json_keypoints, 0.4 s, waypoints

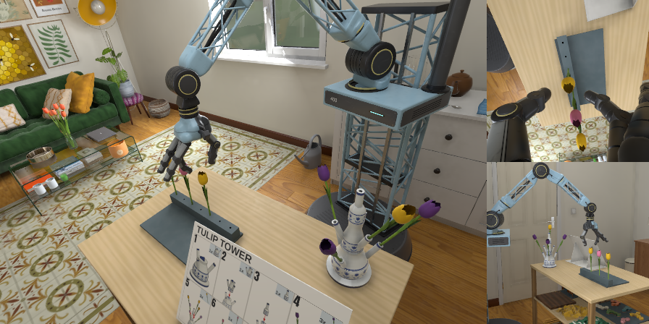R 793 -54 292, 3 1 -100, 100 6 3, 61, tips 0 -44 176, 30 125 157, 0 41 178, -30 124 157. Base. Camera 998 709 776, -37 -76 -54, -86 50 -11
{"arm": {"points": [789.5, -55.8, 412.4, 752.5, -56.9, 291.2, 833.8, -52.0, 293.7], "thumb": [0.0, -43.5, 176.2], "index": [30.3, 124.6, 156.8], "middle": [0.0, 41.3, 178.0], "ring": [-30.3, 124.4, 157.0]}, "base": [0.0, 0.0, 0.000]}

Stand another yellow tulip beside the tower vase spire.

{"arm": {"points": [791.1, -51.8, 366.4, 767.3, -52.7, 245.5, 822.9, -49.3, 247.4], "thumb": [0.0, -29.0, 176.2], "index": [30.3, 124.7, 156.7], "middle": [0.0, 27.8, 178.0], "ring": [-30.3, 124.3, 157.1]}, "base": [-0.4, 0.0, 0.000]}
